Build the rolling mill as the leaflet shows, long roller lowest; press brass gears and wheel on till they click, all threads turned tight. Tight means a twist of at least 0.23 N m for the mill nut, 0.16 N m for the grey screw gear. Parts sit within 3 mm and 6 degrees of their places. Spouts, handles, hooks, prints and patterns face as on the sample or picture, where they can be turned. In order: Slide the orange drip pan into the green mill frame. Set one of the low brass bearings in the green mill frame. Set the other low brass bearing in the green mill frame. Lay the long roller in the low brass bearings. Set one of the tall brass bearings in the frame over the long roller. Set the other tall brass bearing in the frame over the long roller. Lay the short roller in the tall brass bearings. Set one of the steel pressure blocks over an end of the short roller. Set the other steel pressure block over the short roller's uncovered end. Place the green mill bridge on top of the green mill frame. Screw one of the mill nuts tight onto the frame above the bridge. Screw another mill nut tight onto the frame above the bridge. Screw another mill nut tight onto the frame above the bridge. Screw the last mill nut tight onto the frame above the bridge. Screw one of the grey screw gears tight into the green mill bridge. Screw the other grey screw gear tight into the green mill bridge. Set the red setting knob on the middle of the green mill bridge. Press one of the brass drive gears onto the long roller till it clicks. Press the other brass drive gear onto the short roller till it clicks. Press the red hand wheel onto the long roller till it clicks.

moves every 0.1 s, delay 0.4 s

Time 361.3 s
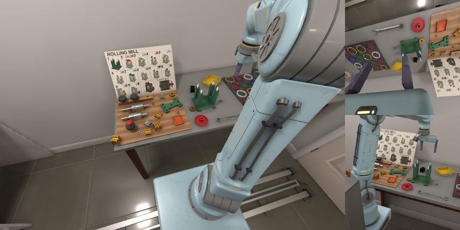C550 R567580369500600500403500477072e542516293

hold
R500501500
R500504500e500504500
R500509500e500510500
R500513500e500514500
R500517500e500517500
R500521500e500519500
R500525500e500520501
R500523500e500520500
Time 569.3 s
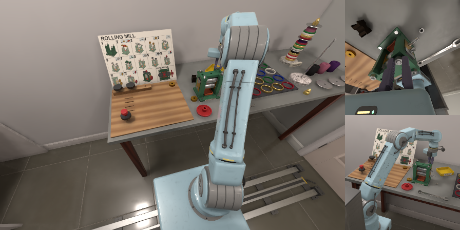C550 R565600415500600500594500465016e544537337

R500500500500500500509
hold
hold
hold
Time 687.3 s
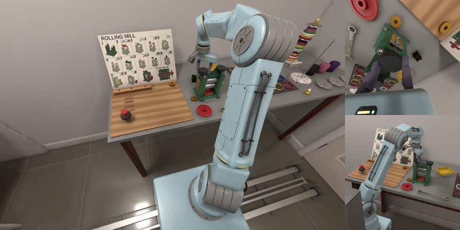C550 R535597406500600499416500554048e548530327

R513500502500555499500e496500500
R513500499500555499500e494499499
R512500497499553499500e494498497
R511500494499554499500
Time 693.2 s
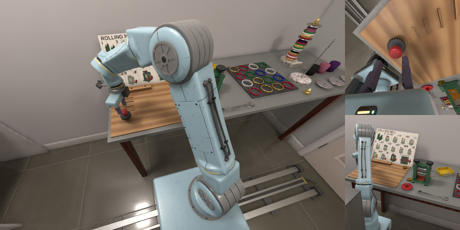C550 R442613358500600500515500599044e503529314

R500506499500500500460
R500504500500500500460
R500501500500500500460
R500500500500500500468
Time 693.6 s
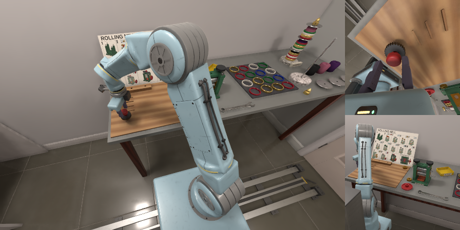C550 R442619358500600500515500599044e501530316

hold
hold
R500499500
R500494500
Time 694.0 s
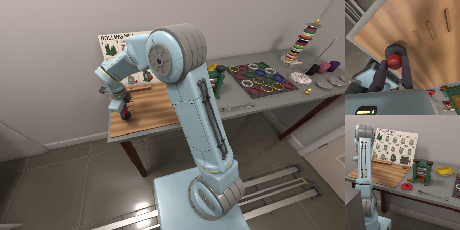C550 R442621358500600500515500599031e501531316

R502488500
R508483503
R517479508
R530475514500501500500
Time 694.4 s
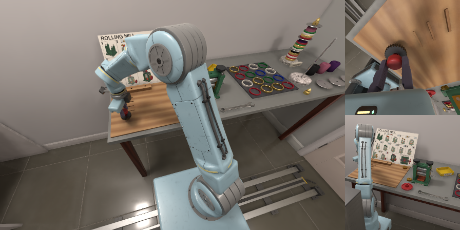C550 R442621358500600500515500599031e501531316

R541473519500502500500
R546474521499502500500
R548475522499502500500
R550475524500503500500
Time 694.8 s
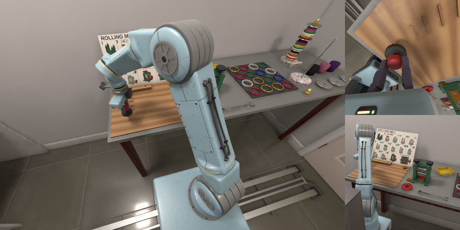C550 R446614360500600500515500599031e504528314

R549476524
R549477523500502499500e521496498
R549478523500503499500
R551478524500503500500
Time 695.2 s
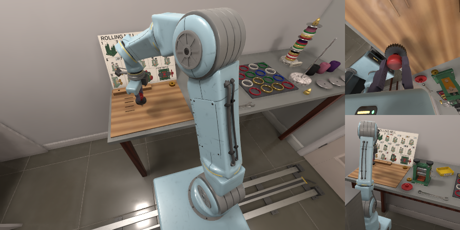C550 R466603368500600499518501598031e515523310

R550478524500502500500
R549479524500502500500
R550480525500502500500
R550482524500502500500
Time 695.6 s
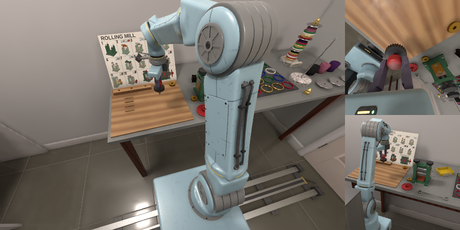C550 R488593378500600499522501598031e524521309

R551482525500503500500
R551483525
R552486526500502499500
R553489526500503499500
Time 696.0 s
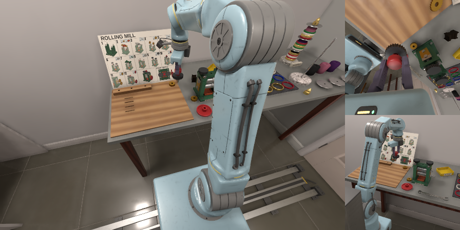C550 R510584389500600499524501597031e530522311

R550494525
R542505521e519514521
R532514516501501500500
R518516509
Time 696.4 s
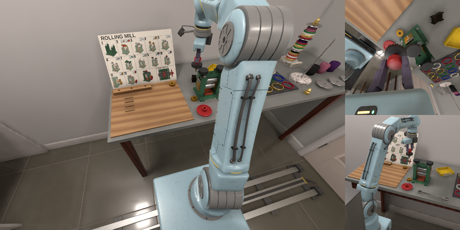C550 R533576400500600499528501596031e537525319

R507513503
R501507501
hold
hold
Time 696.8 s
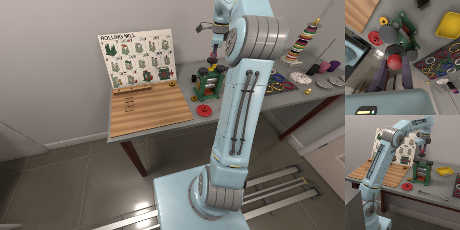C550 R552578409500600499530501595031e544531328

hold
R499502499500499499500
R499505498501499498500
R499507498
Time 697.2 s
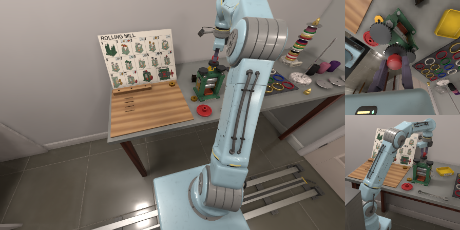C550 R553582410500600500530500595031e545532329

R500508499501500500500
R500508500
R500506499
R500505500
R500506500
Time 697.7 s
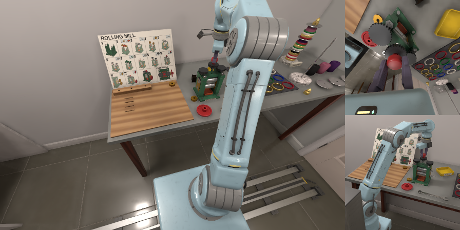C550 R553584409502600501529499596031e544531328

R500506500
R500505499
R500504500
R500503500
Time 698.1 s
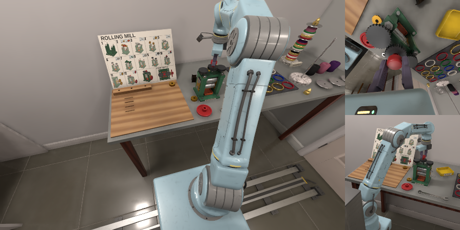C550 R553587409502600501529498596031e545531327

hold
hold
R500502500500500500510
R500502500500500500509
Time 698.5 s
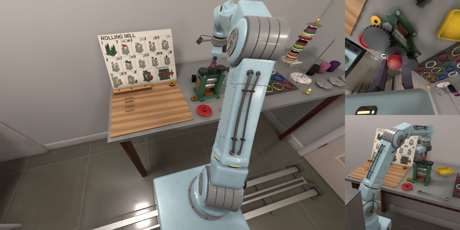C550 R553590409502600501529498596031e545531328

R500501500
hold
R500498500
R500496501
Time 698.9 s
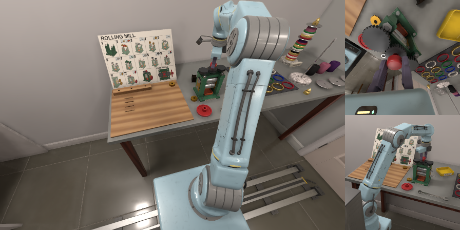C550 R553591409502600502529498596035e545531328

R500493502
R500490501
R500490500
hold
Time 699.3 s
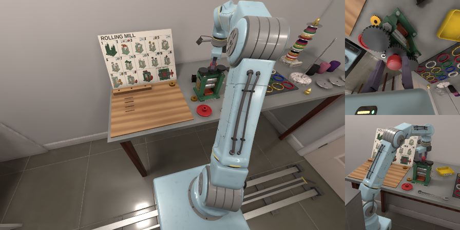C550 R553590409502600501529498596040e545531328

hold
hold
hold
R499500500 B500499500
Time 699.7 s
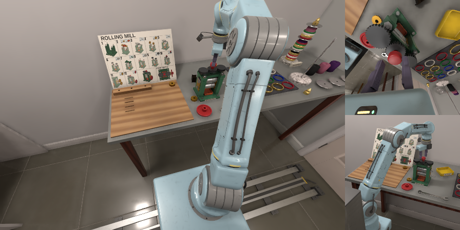C550 R553586410502600501529498596040e544531328

R498500500 B500497500
R496500499 B500496500
R495500498 B500495500
R494500498 B500494500
R494500499 B500493500
R492500498 B500492500
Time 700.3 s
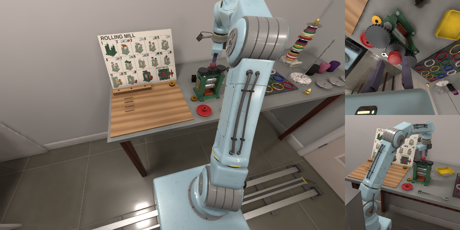C550 R553587410502600501529498596040e544531328

R490500497 B500491500
R490500497 B500489500
R489500498 B500488500
R488500497 B500487500
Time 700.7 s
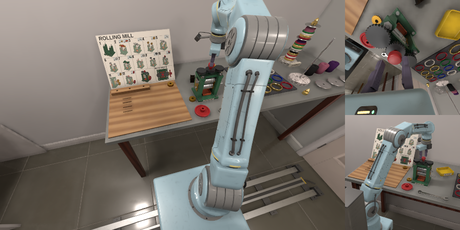C550 R550587409502600501529498596040e543530327

R487500496 B500487500
R487500496 B500487500
R485500497 B500486500
R485500497 B500485500
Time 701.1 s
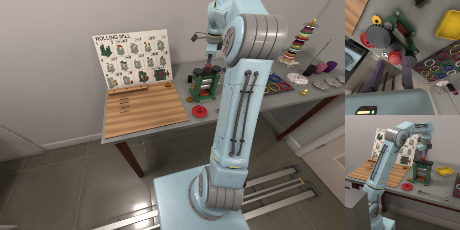C550 R546587408502600501529498596040e541529326

R485500496 B500484500
R485500496 B500484500
R484500496 B500483500
R483499496 B500483500
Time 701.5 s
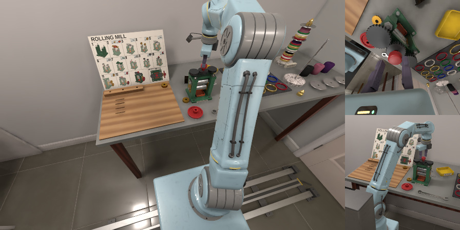C550 R540587407502600501529498596040e539528324

R484500495 B500483501
R484500495 B500484500
R483500496 B500484500
R484500496 B500483500
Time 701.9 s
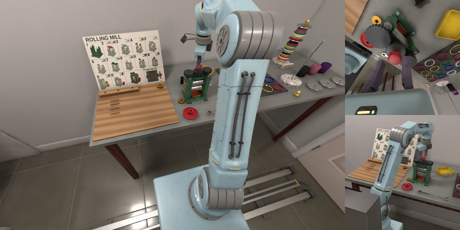C550 R533587405502600501529498596040e536527323

R484500496 B500483500
R484500496 B500484500
R485500496 B500485500
R485500496 B500485500
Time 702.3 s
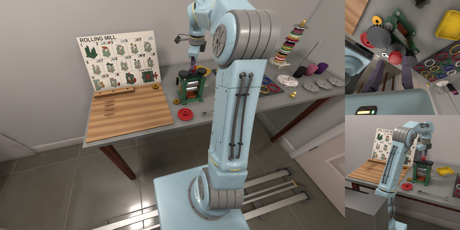C550 R526586403502600501529498596040e534527321

R487500497e499500499 B500486500
R487500497e499500500 B500486500
R488500497 B500487500
R488500497 B500488500
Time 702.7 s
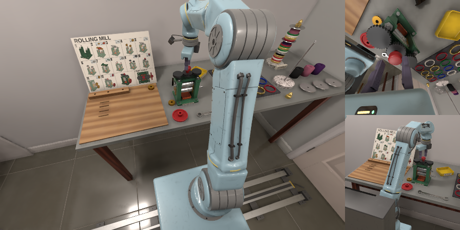C550 R519587401502600501529498596040e531526320

R489500497 B500489500
R491500497 B500490500
R491500498 B500491501
R492500498 B500492501
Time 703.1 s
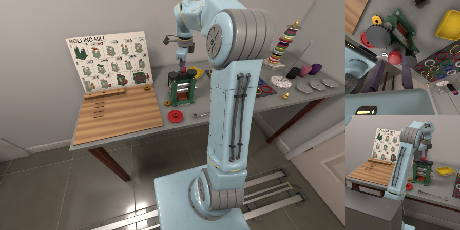C550 R513587400502600501529498596040e530526320

R493500498 B500493500
R495500499 B500494499
R496500499 B500496500
R497500499 B500497500
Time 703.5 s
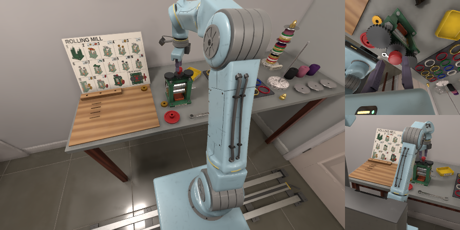C550 R508587399502600501529498596040e528526319

hold
hold
hold
R497495501
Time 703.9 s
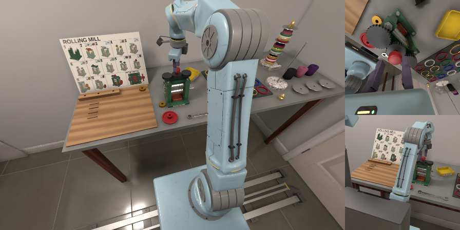C550 R506587398502600501529498596040e528526319

R491491504500500500510
R477493509
R463499514
R454509518500498499500
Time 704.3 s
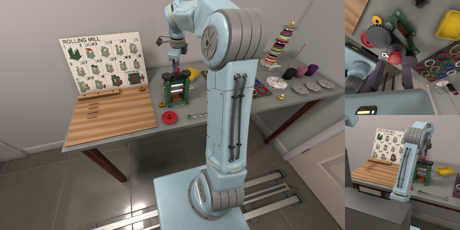C550 R506587398502600501529498596040e528526319

R452519519500496498500
R452527518500491495500
R454532517501486493500
R456537516501483492500
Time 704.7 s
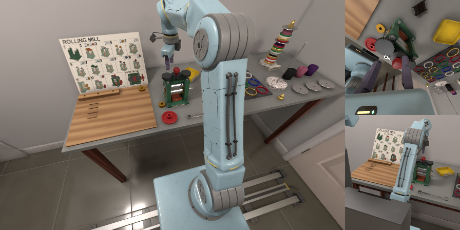C550 R496584402502600501529498596050e523529324

R460539515500483492500
R462542514499484492500
R466543513498485492500
R471541511498486493500
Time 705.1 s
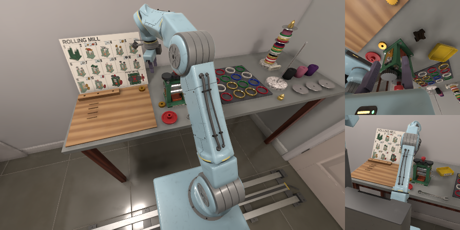C550 R475595410509600502516497599050e509542337

R476537509499489494500
R485526505500494496500
R491516502500497498500
R497507501500499500500
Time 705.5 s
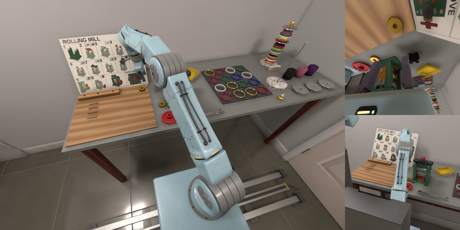C550 R459613416520598504491498600050e493561346

hold
hold
hold
R501506500
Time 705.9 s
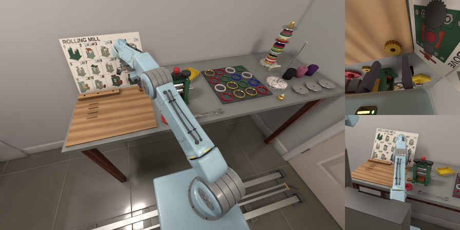C550 R451625419526596505479501598050e485574349

R501512499
R501516499
R500516499
R500513499
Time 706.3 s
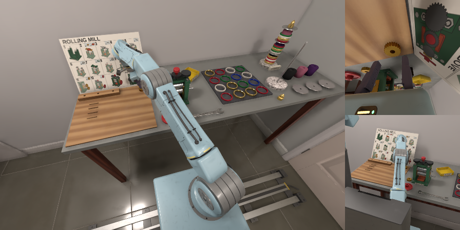C550 R451626419526596505479501598050e485574350

R500509498500500500460
R500505499500500500460
R500502500500500500460
R500500500500500500462
